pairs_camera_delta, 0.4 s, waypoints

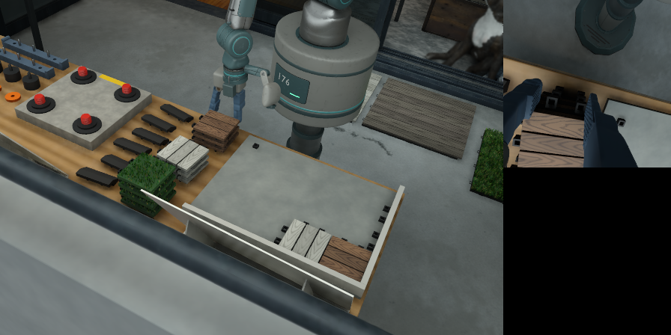R -46 -146 1414, -1 75 66, 89 30 -33, 66. Base. Camera 919, 8 -72 -68

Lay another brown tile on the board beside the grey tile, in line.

position x=+0 y=+0 z=+0 grip=-20
